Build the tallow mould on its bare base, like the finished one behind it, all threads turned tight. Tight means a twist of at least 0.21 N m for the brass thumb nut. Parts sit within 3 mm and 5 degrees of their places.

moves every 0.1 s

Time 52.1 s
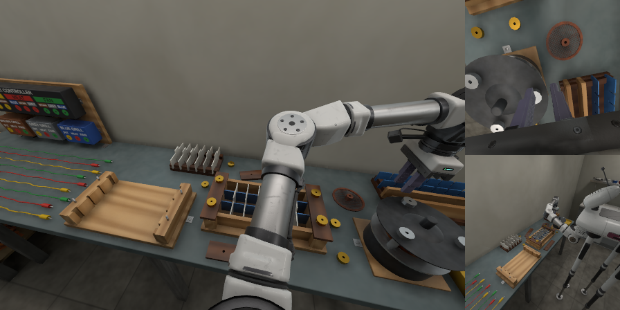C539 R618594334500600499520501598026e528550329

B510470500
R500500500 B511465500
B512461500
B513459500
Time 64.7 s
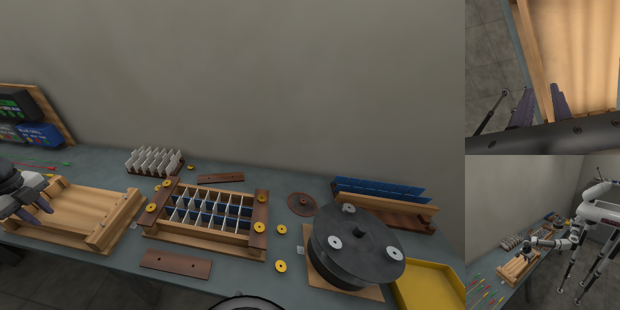C539 R368611321501600500517500599026e413567246

R539475510500486500500
R551487512500483500500
R556494513500481500500
R557498514500481500500
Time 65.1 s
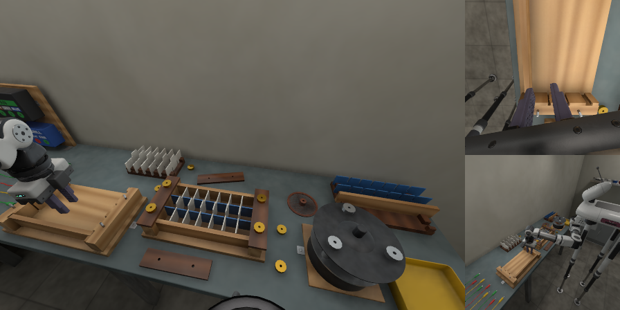C539 R385605325500600500495500600026e414563242

R557499515500481499500
R558499515500480499500
R558498514500480499500
R558498514500481500500
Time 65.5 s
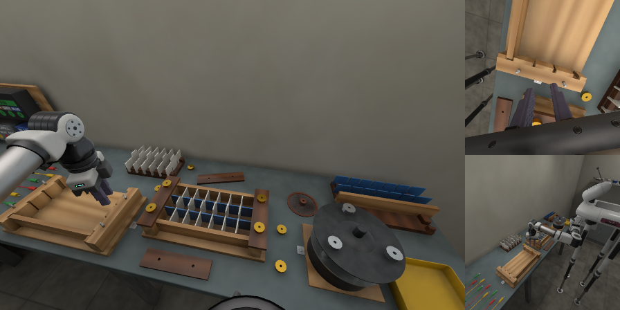C539 R412604332500600500465500594026e415560243

R557498514500481500500
R557498513500480499500
R557498511500480499500
R558498510500480500500
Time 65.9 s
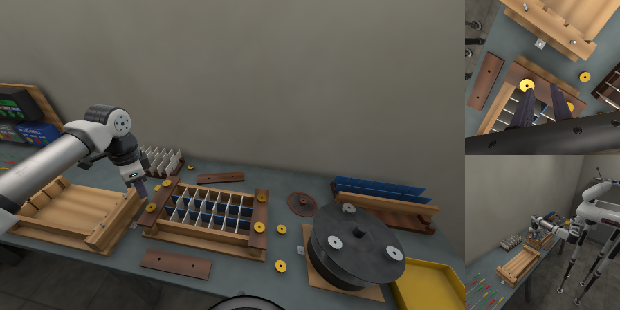C539 R436603337500600499440500580026e416555249

R558498509500481500500
R558498509500481499500
R557498508500480499500
R558498508501480499500e506497531
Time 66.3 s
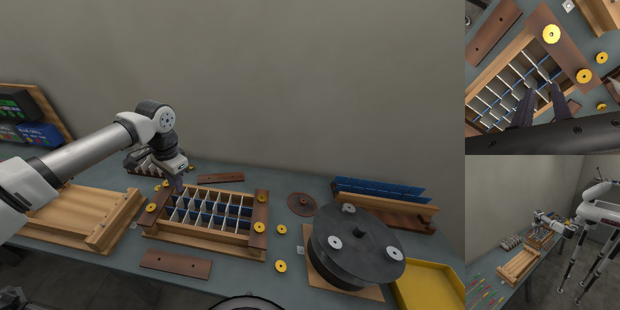C539 R460602341500600499420500560026e419548259

R558498507501480500500e507499534
R558498508500480500500e509502540
R558498508500480500500e513500543
R558498507500481499500e516497542
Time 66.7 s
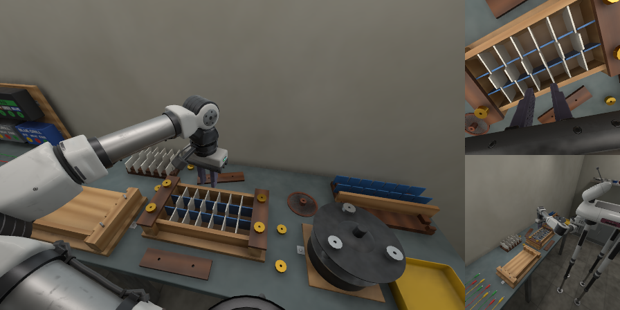C539 R484601344500600500407500536026e423548276

R558498506500481499500e519500544
R558498505500480500500e522501545
R558498504500480500500e525505546
R558498503500480500500e528499542
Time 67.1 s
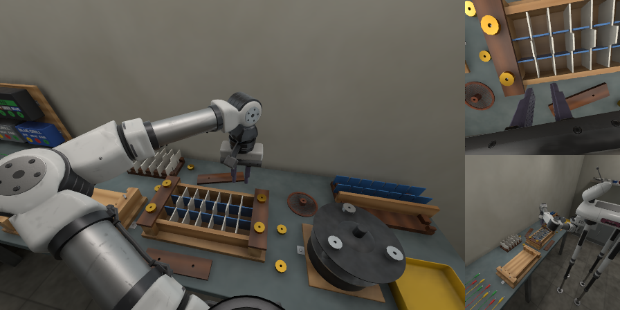C539 R508600346500600499400500508026e432548294

R558498502500480500500e532500542
R558498501500480500500e536501541
R558498501500481500500e539499538
R558498501501481499500e543503537
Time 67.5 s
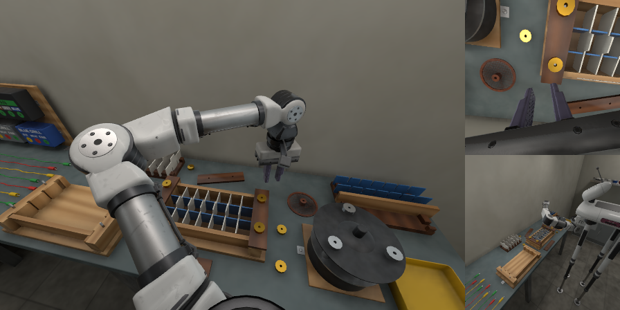C539 R529600346499600499401499484026e448547311

R559498501501480499500e545501533
R558498501500480500500e548495528
R558498501500480500500e550498526
R558498500501481500500e551505525
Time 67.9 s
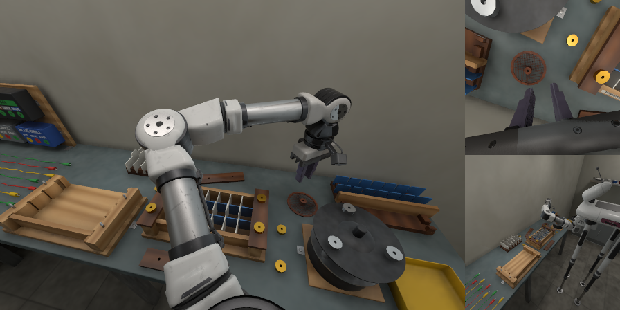C539 R557599347500600499411499454026e468547324

R558498499501481500500e552502520
R558498497500481500500
R558498496500480499500
R558498496501480499500
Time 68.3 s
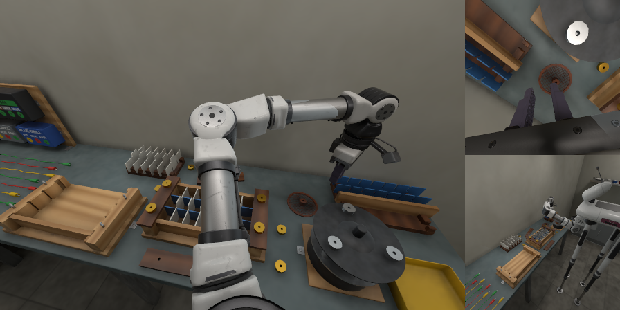C539 R578598346499600498425498434026e490546331

R558498495501481499500
R558498495501481500500
R558497495500481500500
R558497495500481500500
